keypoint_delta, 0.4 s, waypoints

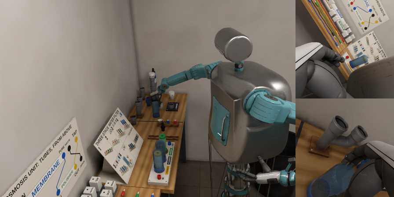R -22 906 1816, -1 100 0, -75 0 66, 69, tips 15 5 124, 24 89 125, 6 89 125. L 390 799 912, -39 -3 92, 87 -34 36, 96, tips 15 12 123, 21 -106 124, 4 -106 125. Base. Camera 1017, -4 42 91, 100 9 0

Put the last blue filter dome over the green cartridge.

R500503500488500511512500491t500511500i500490500m500490500 L500500500t500500500 B500500500
